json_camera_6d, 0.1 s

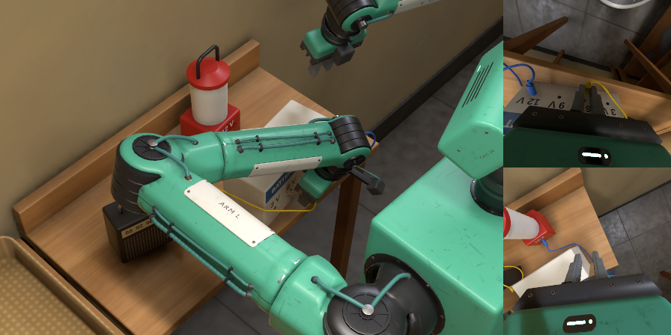R 134 -197 1629, -18 41 90, 85 -39 35, 22. L 107 56 1614, -26 48 83, -59 60 -54, 11. Base. Camera 1311, 1 -65 -76
{"right": {"position": [0.134, -0.197, 1.629], "rotation": [-0.490, -0.826, 0.279, 0.853, -0.388, 0.348], "gripper": 0.022}, "left": {"position": [0.107, 0.056, 1.614], "rotation": [0.763, 0.634, -0.126, -0.590, 0.604, -0.536], "gripper": 0.011}, "base": [0.000, 0.000, 0.000]}

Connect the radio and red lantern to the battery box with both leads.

{"right": {"position": [0.134, -0.197, 1.630], "rotation": [-0.490, -0.826, 0.279, 0.853, -0.388, 0.348], "gripper": 0.022}, "left": {"position": [0.101, 0.051, 1.617], "rotation": [0.764, 0.633, -0.126, -0.589, 0.605, -0.536], "gripper": 0.000}, "base": [0.000, 0.000, 0.000]}
